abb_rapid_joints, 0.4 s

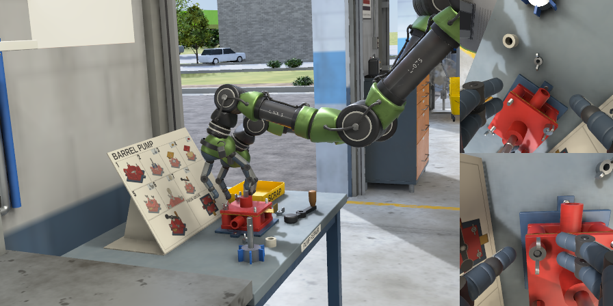R joints -9 22 78 -14 -64 -158, 664 -158 82, -2 0 -100, -98 21 2, 42, tips 0 -30 145, 12 29 147, -12 29 147. L joints -19 35 70 -13 -83 -150, 653 28 151, -23 -4 -97, 95 19 -24, 70, tips 0 44 146, 12 -43 147, -12 -43 147. Torso joints 731. Camera 406 1560 546, 16 -97 -19, -99 -15 -6
T_ROB_R: MoveAbsJ [-8.5,22.4,78.4,-14.3,-64.1,-157.5], vmax, fine, tool0;
T_ROB_R: g_MoveTo 41.7;
T_ROB_R: Set_thumb [0.0,-30.1,145.1];
T_ROB_R: Set_index [11.5,28.7,146.6];
T_ROB_R: Set_middle [-11.5,28.6,146.7];
T_ROB_L: MoveAbsJ [-19.5,35.4,70.3,-13.4,-82.8,-150.1], vmax, fine, tool0;
T_ROB_L: g_MoveTo 69.7;
T_ROB_L: Set_thumb [0.0,44.0,145.9];
T_ROB_L: Set_index [11.5,-42.8,146.9];
T_ROB_L: Set_middle [-11.5,-42.7,146.8];
Set_torso [731.2];

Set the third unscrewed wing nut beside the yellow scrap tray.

T_ROB_R: MoveAbsJ [-8.8,21.7,79.1,-15.0,-63.2,-157.1], vmax, fine, tool0;
T_ROB_R: g_MoveTo 28.3;
T_ROB_R: Set_thumb [0.0,-23.7,145.0];
T_ROB_R: Set_index [11.5,20.7,146.5];
T_ROB_R: Set_middle [-11.5,20.6,146.7];
T_ROB_L: MoveAbsJ [-19.5,35.5,70.3,-13.4,-82.8,-150.1], vmax, fine, tool0;
T_ROB_L: g_MoveTo 70.3;
T_ROB_L: Set_thumb [0.0,43.6,145.9];
T_ROB_L: Set_index [11.5,-43.2,146.9];
T_ROB_L: Set_middle [-11.5,-43.0,147.1];
